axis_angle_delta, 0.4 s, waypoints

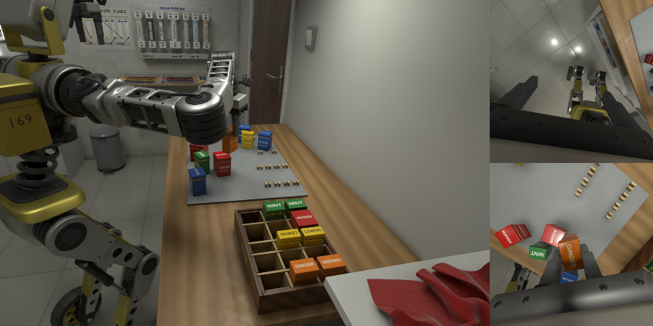R 361 -378 192, 18 1 -98, 2 -100 0, 31. L 325 240 411, 0 0 -100, 0 -100 0, 110. Base. Camera -294 -850 507, 75 47 -47, 55 -83 4

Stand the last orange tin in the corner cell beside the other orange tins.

right position: -10.5 -11.4 -0.1; rotation: 0.00 0.02 -1.00 15.6; gripper: 0.0
left position: 0.0 0.0 0.0; rotation: 0.84 -0.54 0.02 0.1
base: 0.0 0.0 0.0
